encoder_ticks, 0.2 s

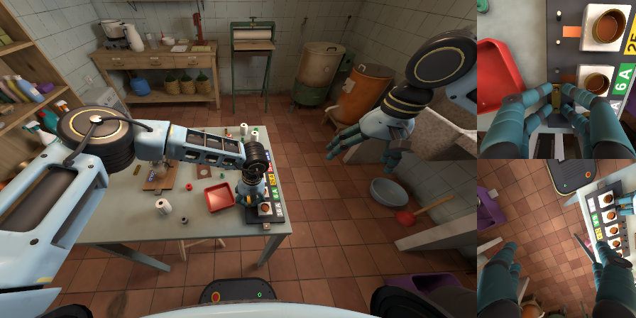R joints 112 77 -90 117 105 -106 -25, 388 -322 254, 0 0 -100, 38 93 0, 112, tips 19 -66 131, 19 66 131, -19 66 131, -19 -66 131. L joints 97 2 -114 91 -83 67 -3, 396 -55 31, 0 1 -100, 2 -100 -1, 10, tips 18 13 131, 19 -13 131, -19 -14 131, -19 13 131. Torso joints 711. Base. Head -3 49. Camera 132 -6 558, 66 -3 -75, -5 -100 0
3327,2921,1019,3384,3238,837,1762,112,19,-66,131,19,66,131,-19,66,131,-19,-66,131,3151,2076,752,3082,1105,2807,2009,10,18,13,131,19,-13,131,-19,-14,131,-19,13,131,711,0,0,2048,2019,2603

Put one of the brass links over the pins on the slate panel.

3327,2922,1019,3384,3238,837,1762,112,19,-66,131,19,66,131,-19,66,131,-19,-66,131,3147,2074,748,3080,1101,2803,2010,0,18,10,130,19,-9,129,-19,-9,129,-19,8,129,711,0,0,2048,2019,2603
